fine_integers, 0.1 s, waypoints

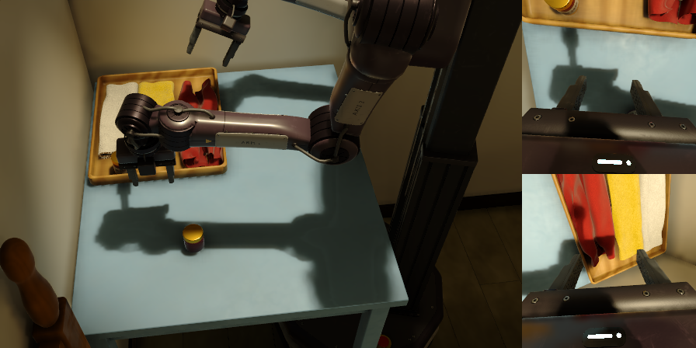R 445 -118 191, 41 11 -91, 90 15 42, 78. L 501 199 100, 4 -14 -99, -96 -27 0, 64. Base. Camera 145 962 1039, 11 -65 -75, -99 -16 0
44542,-11800,19135,18344,21825,5187,7837,50078,19932,9981,24364,-18395,1759,6402,0,0,0

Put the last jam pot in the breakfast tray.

44500,-11773,19078,18248,21905,5206,7837,44804,24153,9597,24391,-18402,1730,6702,-46,5,0
